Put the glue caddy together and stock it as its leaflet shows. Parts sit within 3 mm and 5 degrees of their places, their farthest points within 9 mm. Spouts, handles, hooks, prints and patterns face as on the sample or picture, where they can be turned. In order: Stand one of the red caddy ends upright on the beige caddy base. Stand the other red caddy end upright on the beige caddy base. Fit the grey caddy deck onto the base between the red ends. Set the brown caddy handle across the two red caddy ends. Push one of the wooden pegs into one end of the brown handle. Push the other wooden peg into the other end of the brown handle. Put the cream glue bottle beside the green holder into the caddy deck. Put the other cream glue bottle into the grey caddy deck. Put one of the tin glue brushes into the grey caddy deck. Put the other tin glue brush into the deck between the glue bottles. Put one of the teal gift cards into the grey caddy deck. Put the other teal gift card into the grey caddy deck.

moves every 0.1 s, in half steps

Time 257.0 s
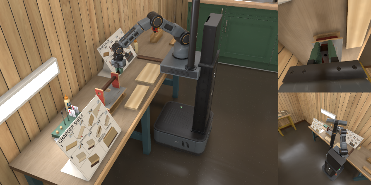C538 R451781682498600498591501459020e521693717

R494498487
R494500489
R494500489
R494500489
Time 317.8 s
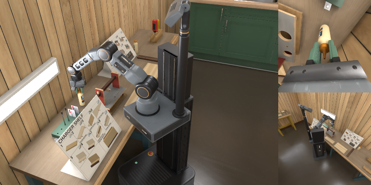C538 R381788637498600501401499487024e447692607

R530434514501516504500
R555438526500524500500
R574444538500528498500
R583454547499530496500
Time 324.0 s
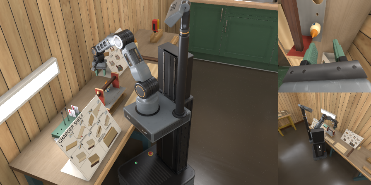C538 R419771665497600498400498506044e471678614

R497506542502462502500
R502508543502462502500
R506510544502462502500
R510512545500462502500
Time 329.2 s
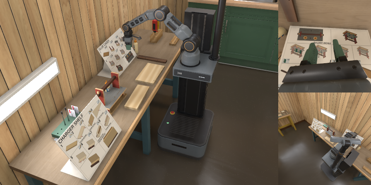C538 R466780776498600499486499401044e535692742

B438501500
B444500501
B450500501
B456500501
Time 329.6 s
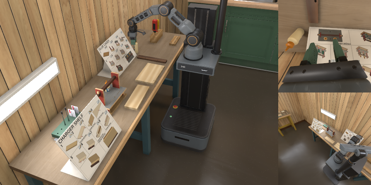C538 R476780800498600499486499401044e544692764

B464500500
B472500500
B481500500
B490500500
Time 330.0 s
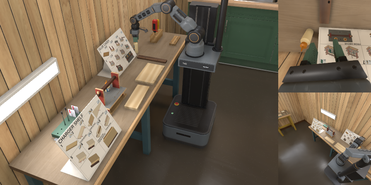C538 R481780810498600499485499401044e549692776

hold
hold
hold
hold
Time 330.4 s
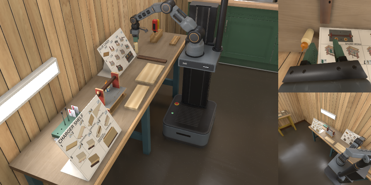C538 R481780810498600499485499401044e550692777

R498498506500494500500 B500500500
R498498514500486500500
R497496522500476500500
R495494528502468501500
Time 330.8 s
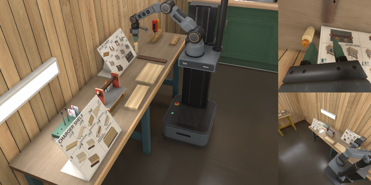C538 R480779814499600499498499400044e549693778

R493494529502464501500
R494494532502464501500
R493494534502464501500
R493494534502464501500
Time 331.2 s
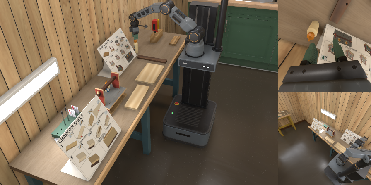C538 R479778821499600500524501403044e548696781

R494496532502462501500
R494496532502462501500
R494498532502464501500
R494500532502464501500
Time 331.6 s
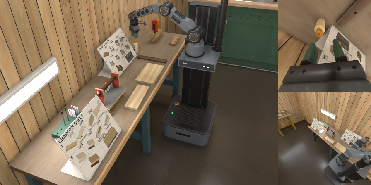C538 R477777827498600501550502413044e547700784

R495504528500464500500
R496508524500464500500
R498516518500468500500
R498522512500474500500
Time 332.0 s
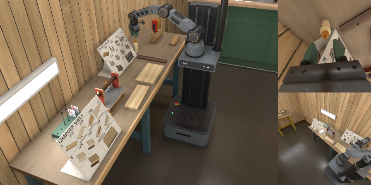C538 R477780832499600501569502428044e546705787

R498522506498482499500
R499518502499488497500
R500510500501492498500
hold
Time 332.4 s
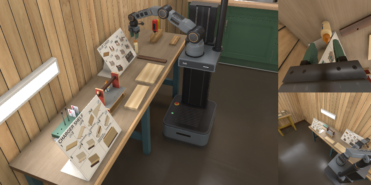C538 R477783833500600501575501434044e545708788

hold
hold
R503504499500496500500
R503508499500488500500
R503510499500484500500
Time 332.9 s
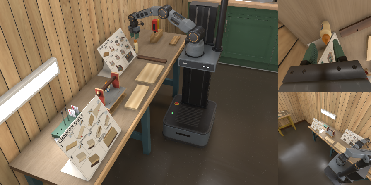C538 R477784832500600501578501437044e545707788

R503512497500482500500
R503512497499482502500
R503512497499482502500
R505512497500482500500
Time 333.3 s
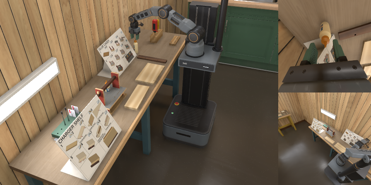C538 R478786832499600500585501448044e545707788

R503514497500482500500
R501526498500488500500
R500536500
R500534500
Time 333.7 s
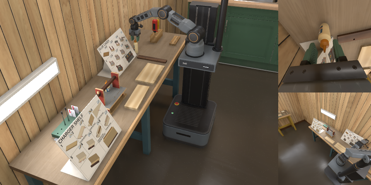C538 R478792832499600500590501456044e544709789

R502524501
R502512501
R500504500
hold
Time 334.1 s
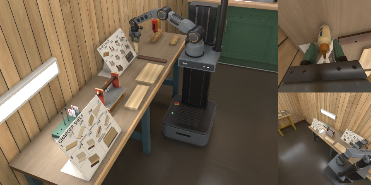C538 R478795832499600500590501456044e544711789

R501500498500500500495
hold
R500500500
hold
R500500500500500500495
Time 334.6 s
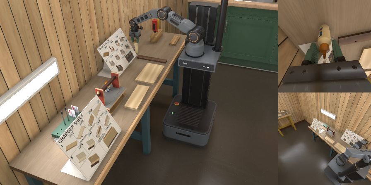C538 R478795832499600500590501456039e544711789

hold
R500500500500500500495
hold
R500500500500500500495
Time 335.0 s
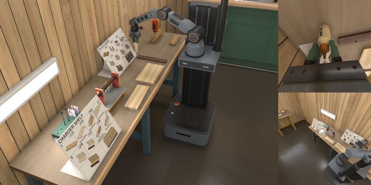C538 R478795832499600500590501456029e544711789

hold
R500500500500500500495
hold
hold
hold
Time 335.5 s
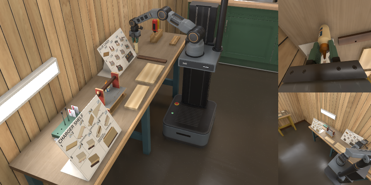C538 R478795832499600500590501456024e544711789

R500480500500500500505
R500458500
R500442500502504501500
R501438498502508501500
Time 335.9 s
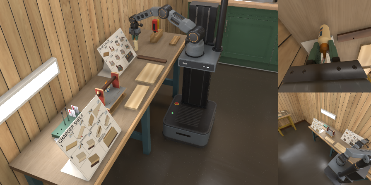C538 R478786832499600501589501454024e545707788

R507440492499518502500
R516446484499528502500
R529458476500536500500
R538470468501538498500
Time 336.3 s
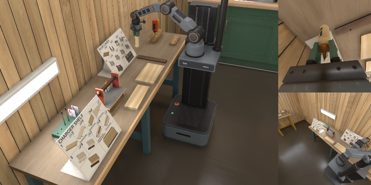C538 R482776828498600501577502436024e549698785

R544480462499538497500
R549486459498538499500
R554492456500538500500
R556496455501538498500
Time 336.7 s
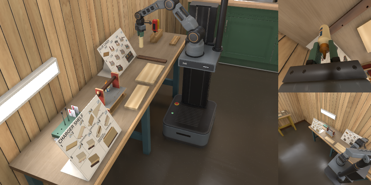C538 R493774819499600501556502417024e557687779

R558498451499538497500
R560500452498538499500
R560500450500538500500
R560500450501538498500
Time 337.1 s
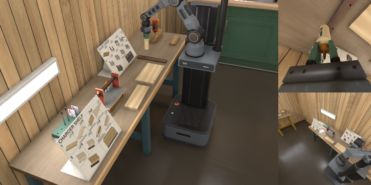C538 R505774809499600501531502405024e565678773

R561502448501536498500
R563502449500538500500
R565502449500538500500
R564502451498538499500
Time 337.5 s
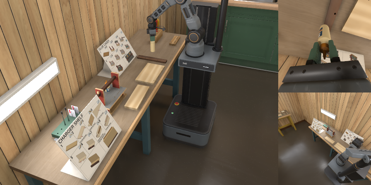C538 R518775798499600502504502400024e574671766

R562504451498538499500
R563504449500538500500
R563504449501536498500
R562504451501536498500
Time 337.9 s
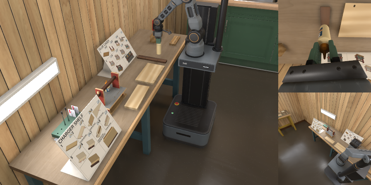C538 R532776788499600502477501403024e584666760

R554504456500532500500
R546502462500528500500
R534500473498520499500
R524500483498514499500
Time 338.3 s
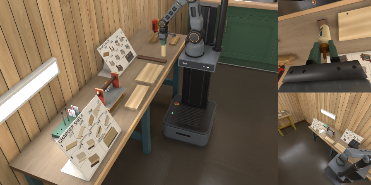C538 R541776781499600501459501409024e592664755

R513500492
hold
hold
R498500499
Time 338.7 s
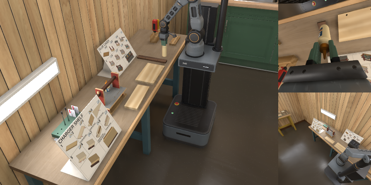C538 R542777780499600501458501409024e594664754

hold
B504500500
B510500501
B518500502
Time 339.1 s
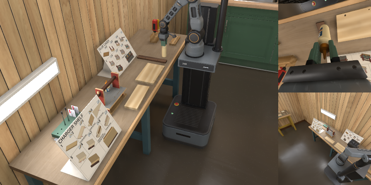C538 R540777778499600501458500409024e593664752

B525500502
B532500503
B538500504
B545500505
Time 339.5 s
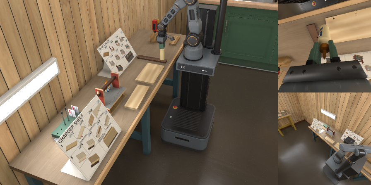C538 R535777764499600501459500409024e588664741

B551500505
B556500505
B561500506
B565501506
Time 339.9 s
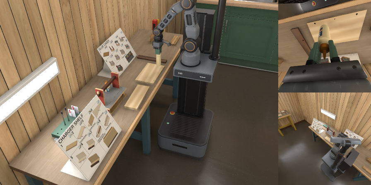C538 R526777741499600501460500408024e579664719

B569501506
B571500505
B573500504
B574501506
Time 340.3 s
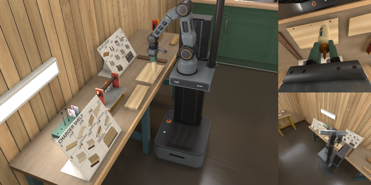C538 R515777711499600501461500408024e569664691

B575501508
B575501506
B574500504
B572500505
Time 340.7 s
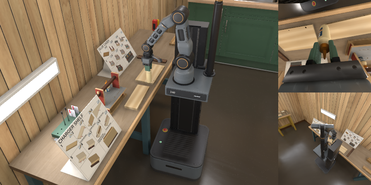C538 R505777684499600501463501407024e558664661

B569500506
B566501507
B562500505
B557500504
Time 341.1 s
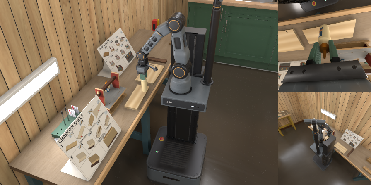C538 R495777653499600501465501406024e549664634

B552500504
B547500505
B541500504
B534500503
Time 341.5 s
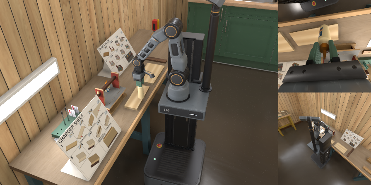C538 R489777634499600501466501406024e543664615

B527500503
B519500502
B512500501
B506500500
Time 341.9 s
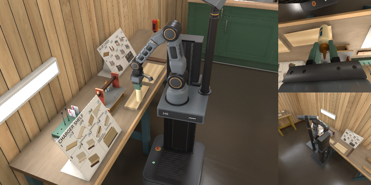C538 R486777627499600501466501406024e540664606

B507500494
B514500485
B525500473
B536499462
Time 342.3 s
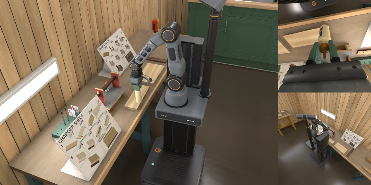C538 R485777624499600501463500407024e538664601

B546498453
R500500500 B554497445
R500500500500502500500 B560497441
B565496437
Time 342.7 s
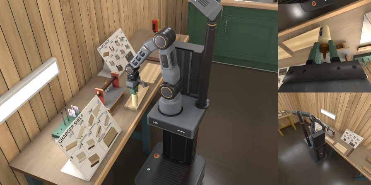C538 R478777614499600501446500416024e528664584

B569496434
B570496432
B569496433
B567496434
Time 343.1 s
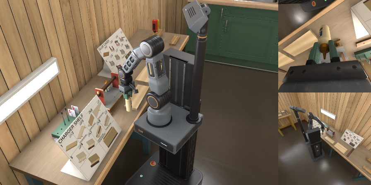C538 R468777602499600501431500428024e511664563

R500498500 B563496439
B557497445
B550497453
B541498461
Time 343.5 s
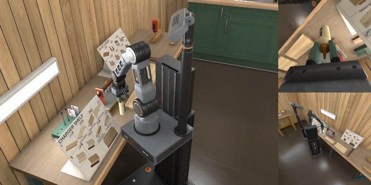C538 R458777595500600501420500440024e494664549

B531499470
B520499481
B510499491
R500500500
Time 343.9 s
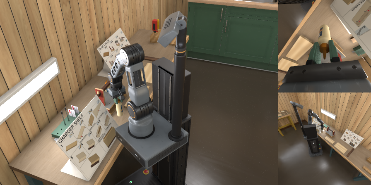C538 R454777592500600501417500444024e486664544

hold
hold
hold
R495484513500506500500 B500500500
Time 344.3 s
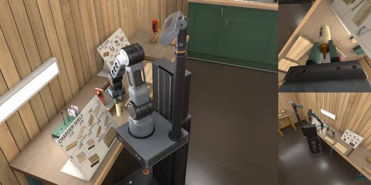C538 R454777592500600501417500444024e486664544

R488468531500510500500
R480448549500516500500
R476436560500522500500
R474428567502526500500
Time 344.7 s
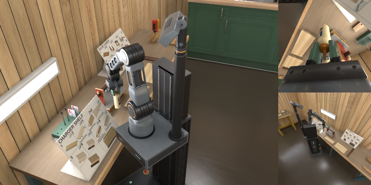C538 R450765603500600501410500456024e486664544

R471426572502526500500
R467424573502526500500
R465426573502528500500
R461428572502530500500
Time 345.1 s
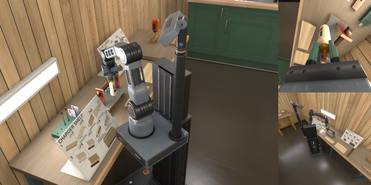C538 R444751616500600502404501472024e483665549

R452434572502530500500
R435448568502530502500
R422464562503532503500
R412486554502532508500
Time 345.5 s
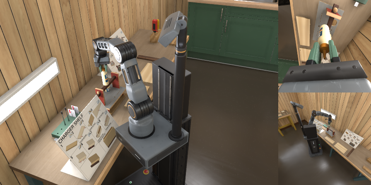C538 R429739632500600503400500498024e476669560

R410510548502532510500
R426542537502532508500
R446568526501532506500
R474588512501532504500
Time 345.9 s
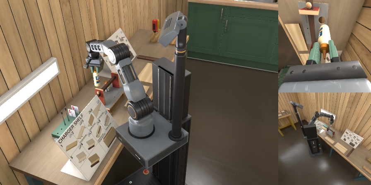C538 R415749639495600504402495521024e467677570

R496598501500530502500
R513592493498526498500
R523576491497522497500
R521552491497516495500
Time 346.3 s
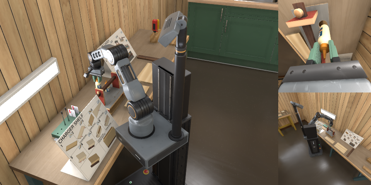C538 R418768638497600503408496539024e464680574

R513534493497512495500
R505516495
R502506498500502498500
hold
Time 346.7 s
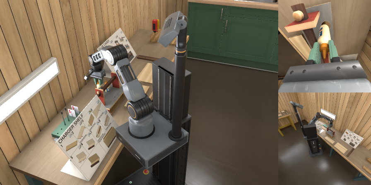C538 R419771637500600502409499542024e463681575

hold
R491510498
R485522497
R487526499
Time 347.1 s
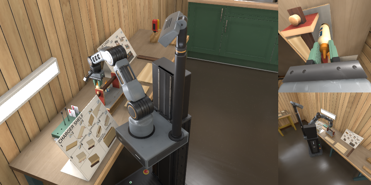C538 R417773637500600502409499542024e462683576

R496522499502500500500
R500518498
R500514500
R500508500
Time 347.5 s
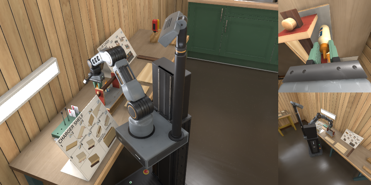C538 R416778637500600503409499542024e461684577

hold
hold
hold
R500512500498500500500
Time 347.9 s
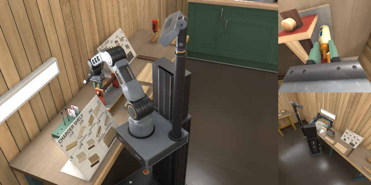C538 R416778637500600503409499542024e461684577

R500528500
R500538502
R500538500498500500500
R500534500
